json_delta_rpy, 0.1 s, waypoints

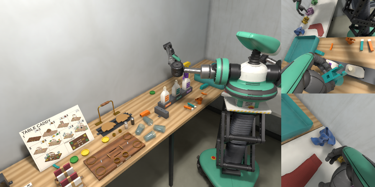R 516 -200 203, 0 0 -100, 94 -33 0, 55, tips 14 11 124, 23 82 126, 6 82 125, -10 40 66, -21 39 60. L 337 556 309, -2 19 -98, -19 96 19, 19, tips 15 -30 124, 24 -64 125, 6 -64 125, -10 -43 56, -22 -42 51. Base. Camera -1371 421 1100, 82 23 -52, 23 -97 -7

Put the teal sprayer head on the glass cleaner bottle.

{"right": {"position": {"x": 0.0, "y": -0.1, "z": -0.1}, "rotation": {"roll": 0.1, "pitch": 0.3, "yaw": 0.5}, "thumb": {"thumb_x": 0.1, "thumb_y": 0.4, "thumb_z": 0.0}, "index": {"index_x": 0.0, "index_y": 0.2, "index_z": 0.0}, "middle": {"middle_x": 0.0, "middle_y": 0.1, "middle_z": 0.0}, "ring": {"ring_x": -0.1, "ring_y": 0.2, "ring_z": 0.1}, "little": {"little_x": 0.3, "little_y": -0.1, "little_z": 0.0}}, "left": {"position": {"x": -41.8, "y": -18.4, "z": -26.5}, "rotation": {"roll": -0.1, "pitch": 0.4, "yaw": -41.2}, "grip": 0.05, "thumb": {"thumb_x": 0.9, "thumb_y": -13.9, "thumb_z": -3.9}, "index": {"index_x": -0.9, "index_y": 6.5, "index_z": -2.3}, "middle": {"middle_x": -0.3, "middle_y": 8.0, "middle_z": -3.0}, "ring": {"ring_x": 0.1, "ring_y": 0.4, "ring_z": 0.0}, "little": {"little_x": 0.4, "little_y": 0.0, "little_z": 0.0}}, "base": {"forward": 0.0, "left": -0.1, "turn_left": 0.0}}
